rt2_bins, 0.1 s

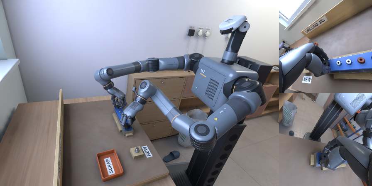R 599 -150 101, 0 1 -100, -93 36 0, 24, tips 18 26 124, 25 68 125, 6 65 123, -14 43 56. L 565 31 100, 0 -1 -100, -82 -58 1, 24, tips 16 -27 124, 25 -67 125, 6 -69 124, -14 -43 56. Base. Camera 711 678 637, -25 -85 -46, -97 22 12

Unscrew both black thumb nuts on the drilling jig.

0 128 127 128 128 128 126 179 128 126 128 128 129 128 128 129 128 128 128 128 128 129 128 128 128 128 179 128 130 128 128 127 128 128 126 128 128 128 128 128 128 128
